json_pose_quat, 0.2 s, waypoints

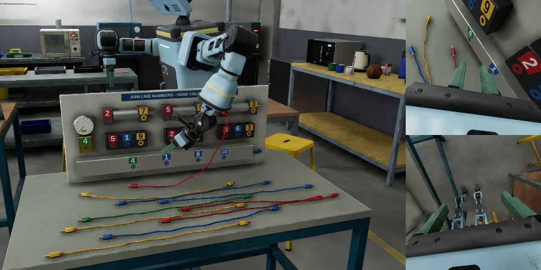R 346 -120 327, 0 0 -100, 0 -100 0, 110. L 209 429 146, 57 -50 -65, -65 -76 1, 29. Base. Camera 574 1836 671, -33 -90 -30, -94 34 1
{"right": {"position": [0.346, -0.120, 0.327], "rotation": [0.000, -1.000, -0.001, 0.000], "gripper": 0.110}, "left": {"position": [0.209, 0.429, 0.146], "rotation": [0.151, 0.852, -0.312, 0.391], "gripper": 0.029}, "base": [0.000, 0.000, 0.000]}

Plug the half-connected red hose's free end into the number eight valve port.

{"left": {"position": [0.244, 0.429, 0.125], "rotation": [0.120, 0.871, -0.261, 0.399]}}
